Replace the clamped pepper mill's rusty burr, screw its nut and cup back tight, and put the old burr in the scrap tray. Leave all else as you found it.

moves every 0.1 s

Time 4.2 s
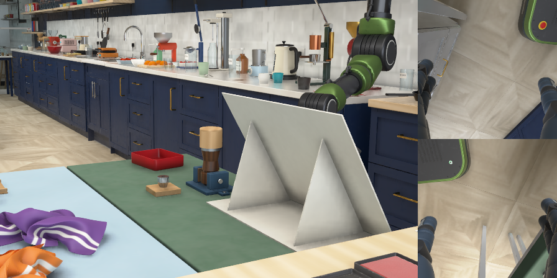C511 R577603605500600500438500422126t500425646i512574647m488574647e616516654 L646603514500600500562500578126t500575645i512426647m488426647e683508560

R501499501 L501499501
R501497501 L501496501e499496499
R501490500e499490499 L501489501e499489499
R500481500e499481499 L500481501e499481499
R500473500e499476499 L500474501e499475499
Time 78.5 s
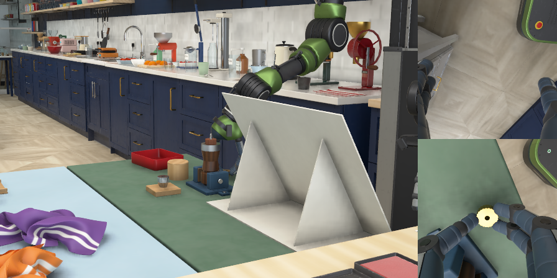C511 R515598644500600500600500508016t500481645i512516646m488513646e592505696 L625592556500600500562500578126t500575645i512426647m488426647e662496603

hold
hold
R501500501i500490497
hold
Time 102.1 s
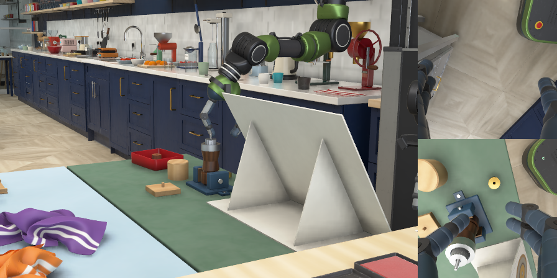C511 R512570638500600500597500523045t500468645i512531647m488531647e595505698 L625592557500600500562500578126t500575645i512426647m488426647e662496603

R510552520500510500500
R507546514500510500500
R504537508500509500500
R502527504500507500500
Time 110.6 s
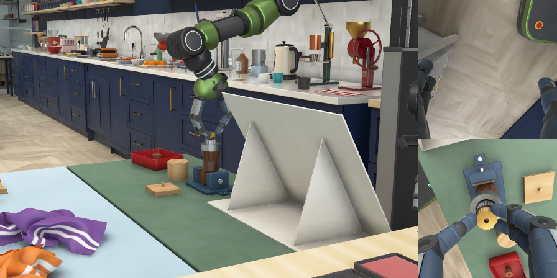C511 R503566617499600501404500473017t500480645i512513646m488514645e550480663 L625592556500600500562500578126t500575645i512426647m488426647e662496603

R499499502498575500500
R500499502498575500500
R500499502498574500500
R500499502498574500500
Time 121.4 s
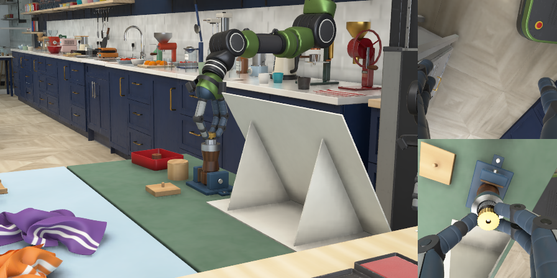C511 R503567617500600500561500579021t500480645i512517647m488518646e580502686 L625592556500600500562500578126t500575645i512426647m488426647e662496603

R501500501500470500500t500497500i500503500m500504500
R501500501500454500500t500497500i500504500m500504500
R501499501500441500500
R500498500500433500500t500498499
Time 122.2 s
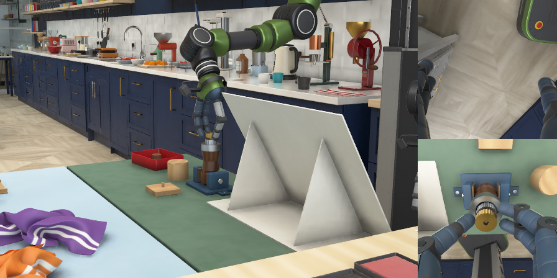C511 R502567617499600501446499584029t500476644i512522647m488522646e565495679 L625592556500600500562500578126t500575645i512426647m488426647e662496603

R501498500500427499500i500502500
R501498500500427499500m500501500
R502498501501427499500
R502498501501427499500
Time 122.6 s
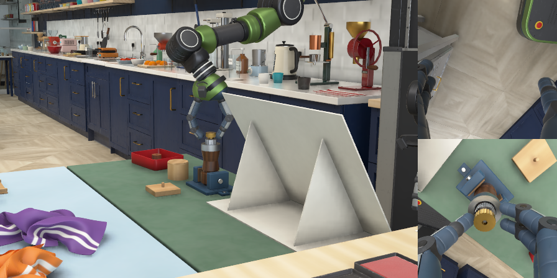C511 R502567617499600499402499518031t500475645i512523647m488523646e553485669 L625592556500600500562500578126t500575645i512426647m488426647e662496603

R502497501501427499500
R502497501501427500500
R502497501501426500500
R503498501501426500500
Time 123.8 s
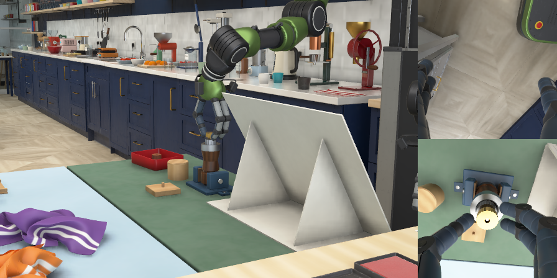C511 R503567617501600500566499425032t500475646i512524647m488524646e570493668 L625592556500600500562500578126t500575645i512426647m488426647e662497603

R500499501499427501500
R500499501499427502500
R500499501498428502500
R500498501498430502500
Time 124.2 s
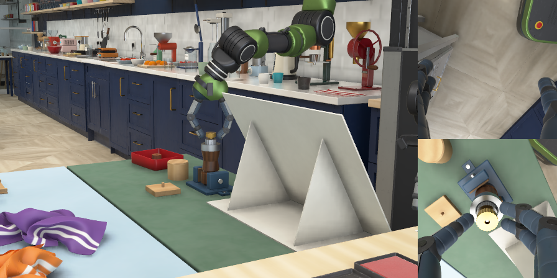C511 R503567618502600501600498507032t500475646i512524647m488524646e578500679 L625592556500600500562500578126t500575645i512426647m488426647e662496603

R499498500498435501500
R499498500498453502500
R498498499
R500499500498490501500
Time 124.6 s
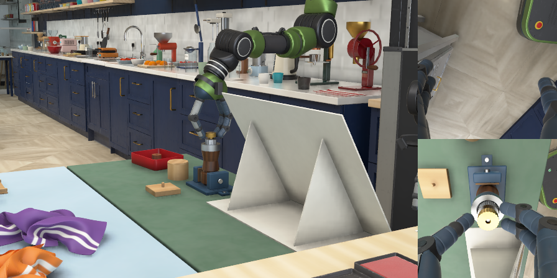C511 R502567617500600501584500554032t500475646i512524647m488524646e581502685 L625592556500600500562500578126t500575645i512426647m488426647e662496603

hold
hold
hold
Rt500505500i500495500m500495500
hold
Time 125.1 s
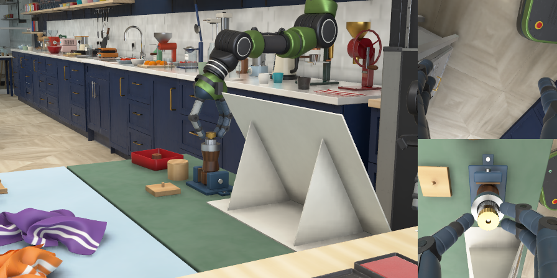C511 R503567617500600500583500555032t500475646i512524647m488524646e581502685 L625592556500600500562500578126t500575645i512426647m488426647e662496603

Rt500505500i500495500
Rt500505500i500494500m500495500
Rt500505500i500495500m500495500
Rt500500499i500494500m500495500
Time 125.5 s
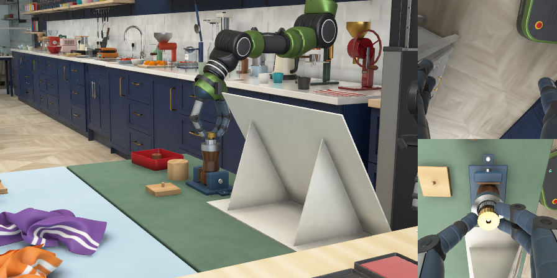C511 R503567617500600500583500555020t500480646i512517647m488518647e581502685 L625592556500600500562500578126t500575645i512426647m488426647e662496603

Rt500504499i500497499m500498499
Rt500510496i500493497m500494497
R500499500t500517494i500490495m500490496
Rt500517493i500488495m500488496
R501498501500505500500
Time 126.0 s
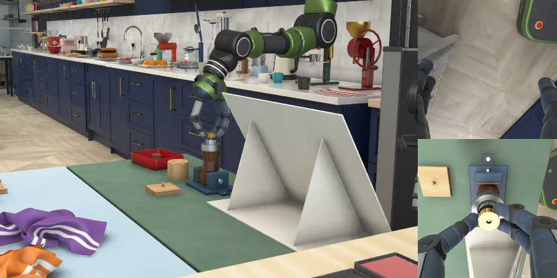C511 R502567617500600500583500555017t500482645i512516646m488518646e581502685 L625592556500600500562500578126t500575645i512426647m488426647e662496603

R501498501500515500500m500488496
R502499501500531500500
R502499501500547500500
R502499501500560500500
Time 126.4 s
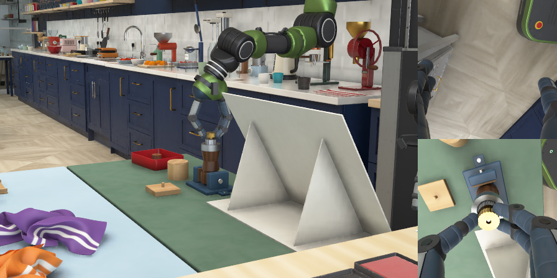C511 R502567617501600500595499531017t500482645i512515646m488517646e580501684 L625592557500600500562500578126t500575645i512426647m488426647e662496603

R502499500500569501500
R501499500501573501500
R501498500501574501500
R501498499501574500500
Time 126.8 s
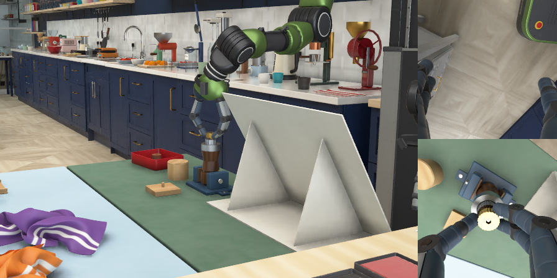C511 R503567618501600499584499446017t500482645i512515646m488517646e575497674 L625592557500600500562500578126t500575645i512426647m488426647e662496603

R500498499501574500500
R500498499501574500500
R500498500501574500500
R500498500501574500500
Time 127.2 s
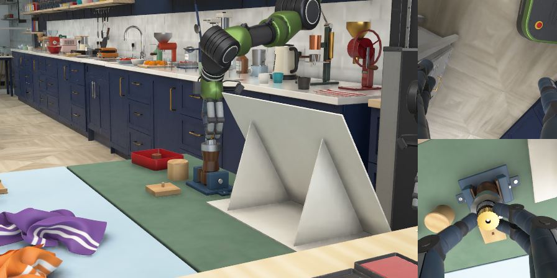C511 R503567618500600499527499404017t500481645i512515646m488516646e564489663 L625592557500600500562500578126t500575645i512426647m488426647e662496603

R499498500501574499500
R499498500501574499500
R499498500500575499500
R499498500500575499500
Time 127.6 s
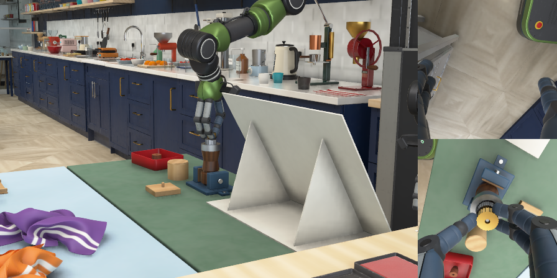C511 R503567617499600500439499421017t500481645i512514646m488516646e552479658 L625592556500600500562500578126t500575645i512426647m488426647e662496603

R499498501500575499500
R499498501499574499500
R499498501499574499500
R499498501499574500500
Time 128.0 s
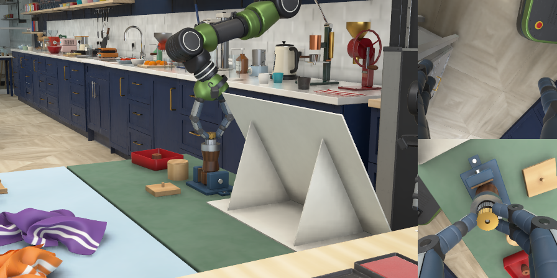C511 R503567617499600501400499491017t500481645i512514646m488516646e550481664 L625592556500600500562500578126t500575645i512426647m488426647e662496603

R499498501499575500500
R499498501499575500500
R499498502498575500500
R500499502498574500500
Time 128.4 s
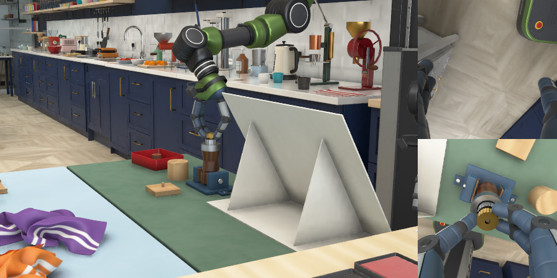C511 R503567617500600502427499568017t500481645i512514646m488516646e558491674 L625592556500600500562500578126t500575645i512426647m488426647e662496603

R500499502498574500500
R500498502499574500500
R500498502499575501500
R500499501499573501500
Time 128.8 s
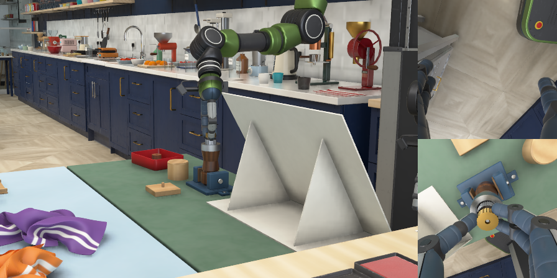C511 R503567617501600502501498600017t500481645i512514646m488516646e571498683 L625592556500600500562500578126t500575645i512426647m488426647e662496603

R501499501499570502500
R501498501498564502500i500491497m500490496
R501498501498545502500
R500498500498525502500
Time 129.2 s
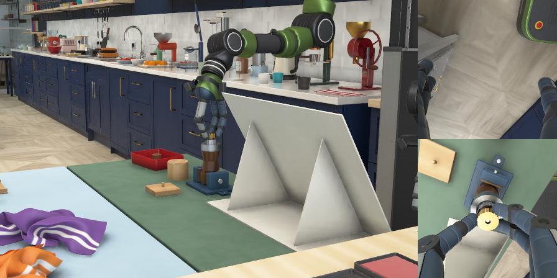C511 R503567617501600500561500579017t500481645i512515646m488517646e579501686 L625592556500600500562500578126t500575645i512426647m488426647e662496603

hold
R500498501500503501500
hold
hold
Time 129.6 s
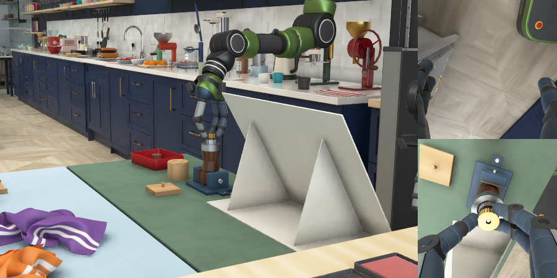C511 R502567617500600500565500576017t500482645i512515646m488517646e580502686 L625592556500600500562500578126t500575645i512426647m488426647e662496603

hold
R501498501500498500500t500508497i500495498m500494498
R501499501500495500500t500499500i500499500m500499500
R501499501500486500500t500498500i500501500m500501500
R501499501500474500500t500498500i500502500m500503500
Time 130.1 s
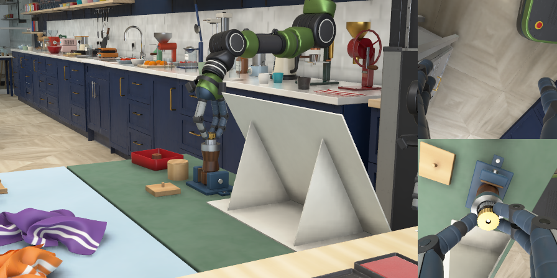C511 R503567617500600500561500579020t500480645i512516647m488518647e580502686 L625592556500600500562500578126t500575645i512426647m488426647e662496603

R501499501500458500500t500497500i500504500m500504500
R501499501500444500500t500496500i500507500m500505500
R500499501500435500500t500495500
R500498500499430500500t500497500
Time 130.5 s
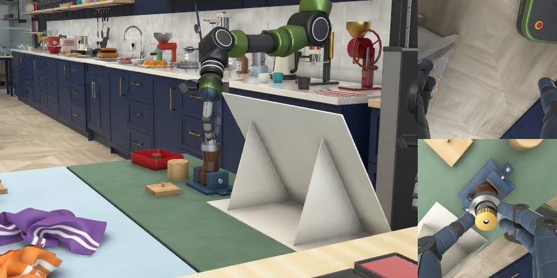C511 R503567618500600501511499599030t500475645i512522647m488523647e575500685 L625592556500600500562500578126t500575645i512426647m488426647e662496603

R500498499499428499500t500499500
R500498499499426499500t500501500
R500498500499426499500
R501498500500426499500
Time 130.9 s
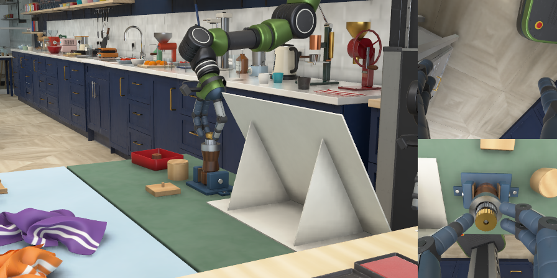C511 R502567617499600500435499576032t500475645i512523647m488524647e562494678 L625592556500600500562500578126t500575645i512426647m488426647e662496603

R502498500500427499500
R502498500501427499500
R502498501501427499500
R502498501501427499500
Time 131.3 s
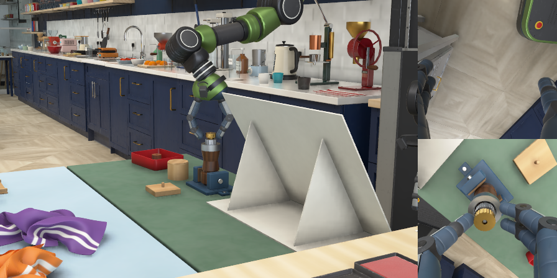C511 R502567617499600499400499504032t500475645i512523647m488524647e551483667 L625592556500600500562500578126t500575645i512426647m488426647e662496603

R502498501501427500500
R503498501501427500500
R503498501501426500500
R502498502502426500500
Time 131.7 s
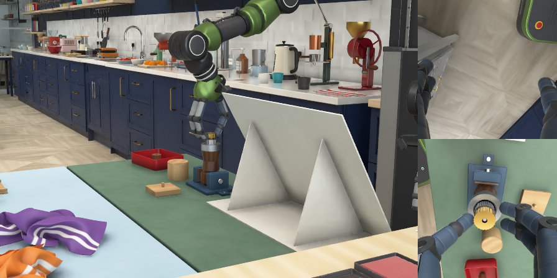C511 R502567617500600499429499429032t500475645i512523647m488524647e550477659 L625592556500600500562500578126t500575645i512426647m488426647e662497603

R502498502501426501500
R502498502501427501500
R502498501501427502500
R501499501501427502500
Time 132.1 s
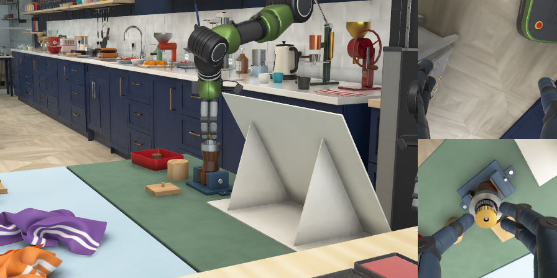C511 R502567617501600499504499400032t500475645i512523647m488524647e560485660 L625592556500600500562500578126t500575645i512426647m488426647e662497603

R502499501500427502500
R501499502500427501500
R501499502500426501500
R501499502500426501500
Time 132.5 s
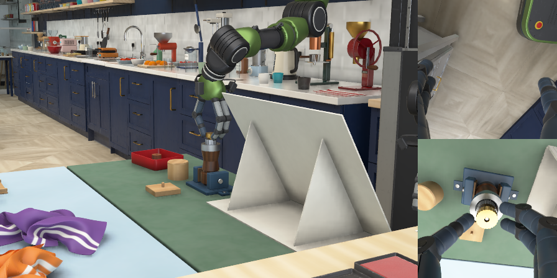C511 R503567617502600500576499435032t500475645i512523647m488524647e571495670 L625592556500600500562500578126t500575645i512426647m488426647e662496603

R501499502499426502500
R500499501499427502500
R500498501498430502500
R499498500498433501500
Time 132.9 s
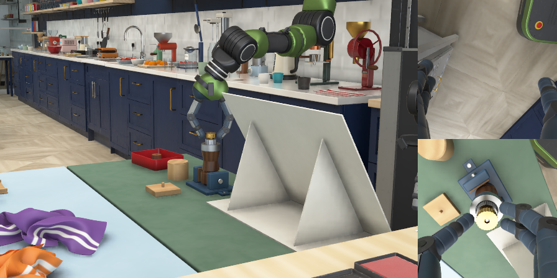C511 R503567617502600501600498502032t500475645i512523647m488524647e579500681 L625592556500600500562500578126t500575645i512426647m488426647e662496603

R499498500498448502500
R498498500498468502500
hold
hold
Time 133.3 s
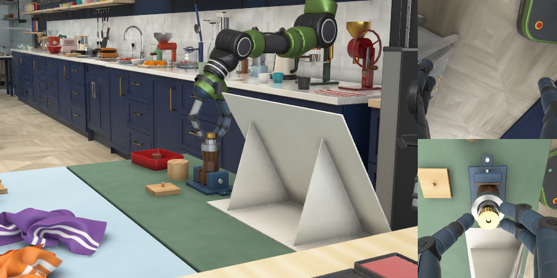C511 R502567617500600501584500554032t500475645i512523647m488524647e581502685 L625592556500600500562500578126t500575645i512426647m488426647e662496603

R501499500499499500500
hold
hold
Rt500505500i500494500m500495500
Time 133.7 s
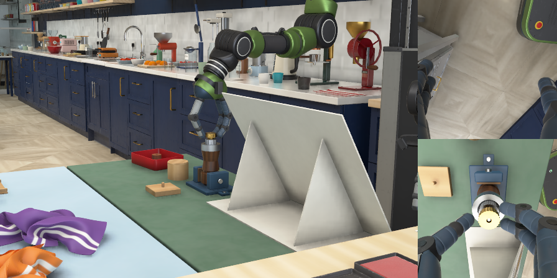C511 R502566617500600500583500555031t500475645i512523647m488524647e581502685 L625592556500600500562500578126t500575645i512426647m488426647e662496603

hold
Ri500494500m500495500
Rt500505500i500494500m500495500
Ri500494500m500495500
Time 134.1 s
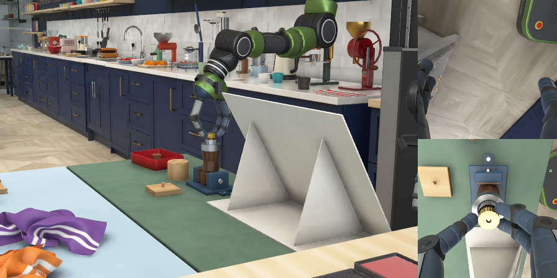C511 R502566617500600500583500555020t500481645i512517647m488519647e581502685 L625592556500600500562500578126t500575645i512426647m488426647e662496603

Rt500505500i500499499m500500499
Rt500504499i500495498m500496499
Rt500510496i500491496m500492497
R501500501t500515493i500486494m500487495
Rm500487495
R501499501500502500500t500514494i500485495m500487496
R501499501500512500500i500486495m500487496
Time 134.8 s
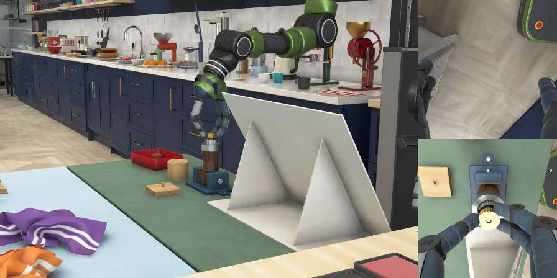C511 R502567617500600500584500555017t500483645i512516646m488517646e581502685 L625592556500600500562500578126t500575645i512426647m488426647e662496603

R501499501500525500500
R502499501500543499500t500515494
R502499501500557500500
R501499500500567500500
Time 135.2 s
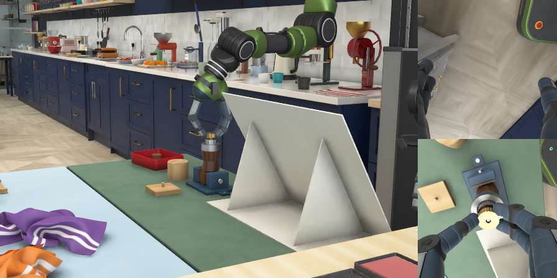C511 R503567617501600500596499528017t500482645i512515646m488517646e580501683 L625592557500600500562500578126t500575645i512426647m488426647e662496603

R501499500501571501500
R501499500501573501500
R500499500501574501500
R500499499501574500500
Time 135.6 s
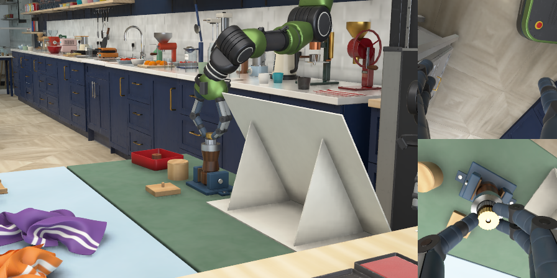C511 R503567618500600499582499442017t500482645i512515646m488516646e573496672 L625592557500600500562500578126t500575645i512426647m488426647e662496603

R500499499501574500500
R500499499501574499500
R499499500501574499500
R499499500501574499500i500488496m500489496
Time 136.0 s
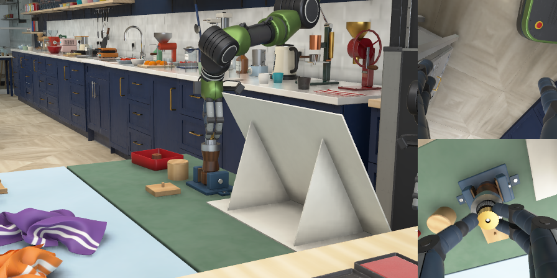C511 R503567618500600499523499403017t500482645i512515646m488516646e562486661 L625592557500600500562500578126t500575645i512426647m488426647e662496603

R499499500500574499500
R499498500500574499500
R499499501500574499500
R499499501500574499500
